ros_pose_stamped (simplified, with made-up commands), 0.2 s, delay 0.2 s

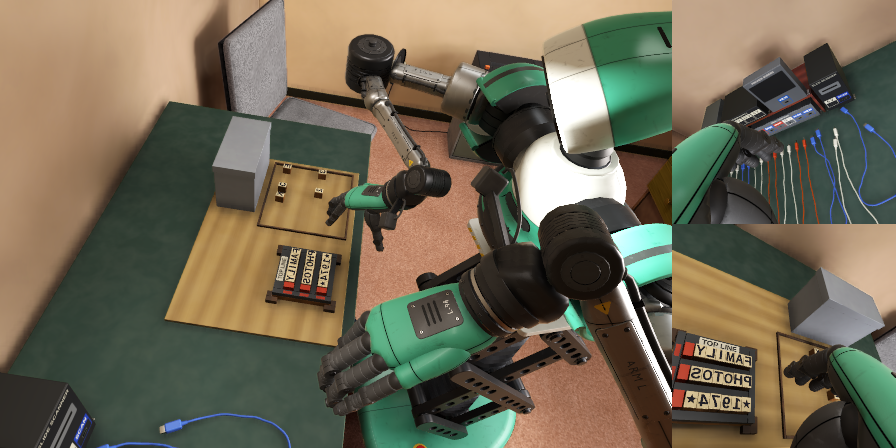R 336 -114 161, 0 0 -100, 73 -68 0, 96, tips 15 -13 123, 21 104 125, 4 106 126, -13 107 121, -28 104 102. L 438 301 450, 0 0 -100, -100 0 0, 96, tips 15 12 123, 21 -106 124, 4 -106 125, -13 -107 122, -28 -104 102. Base. Camera 583 498 902, -21 -64 -74, -98 18 12
right_pose: {position: {x: 0.3361, y: -0.1136, z: 0.1607}, orientation: {x: -0.917, y: -0.400, z: 0.001, w: 0.001}}
right_gripper: {position: 0.0960}
right_thumb: {thumb_x: 0.0154, thumb_y: -0.0127, thumb_z: 0.1229}
right_index: {index_x: 0.0211, index_y: 0.1045, index_z: 0.1246}
right_middle: {middle_x: 0.0043, middle_y: 0.1059, middle_z: 0.1257}
right_ring: {ring_x: -0.0126, ring_y: 0.1066, ring_z: 0.1213}
right_little: {little_x: -0.0278, little_y: 0.1044, little_z: 0.1022}
left_pose: {position: {x: 0.4376, y: 0.3014, z: 0.4495}, orientation: {x: 0.708, y: -0.707, z: 0.000, w: 0.001}}
left_gripper: {position: 0.0960}
left_thumb: {thumb_x: 0.0151, thumb_y: 0.0120, thumb_z: 0.1231}
left_index: {index_x: 0.0211, index_y: -0.1057, index_z: 0.1242}
left_middle: {middle_x: 0.0040, middle_y: -0.1062, middle_z: 0.1253}
left_ring: {ring_x: -0.0125, ring_y: -0.1069, ring_z: 0.1216}
left_little: {little_x: -0.0281, little_y: -0.1044, little_z: 0.1022}
base: {forward: 0.0000, left: 0.0000, turn_left: 0.000}

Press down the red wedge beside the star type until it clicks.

finished: true
